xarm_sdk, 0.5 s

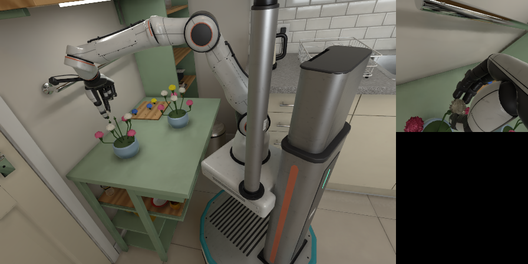R 591 376 222, -2 0 -100, 93 -37 -2, 30, tips 21 39 176, 34 89 179, 8 91 178, -14 61 80, -31 59 72. Base. Camera -313 560 633, 64 -50 -58, -67 -74 -11
arm.set_servo_cartesian([591.2, 375.9, 221.7, -178.6, 0.4, 68.2])
arm.set_gripper_position(184)
arm.move_thumb(21.0, 38.9, 176.5)
arm.move_index(34.1, 88.9, 178.5)
arm.move_middle(8.3, 90.5, 177.7)
arm.move_ring(-14.2, 61.1, 79.6)
arm.move_little(-31.0, 59.3, 72.2)
base.move(0.0, 0.0, 0.0)

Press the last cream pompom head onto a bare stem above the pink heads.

arm.set_servo_cartesian([590.9, 374.4, 204.5, -178.4, 0.0, 68.2])
arm.set_gripper_position(91)
arm.move_thumb(23.6, 66.2, 168.4)
arm.move_index(31.7, 74.2, 173.6)
arm.move_middle(8.3, 80.1, 173.6)
arm.move_ring(-14.4, 61.5, 79.3)
arm.move_little(-30.4, 59.1, 72.8)
base.move(0.0, 0.1, 0.0)
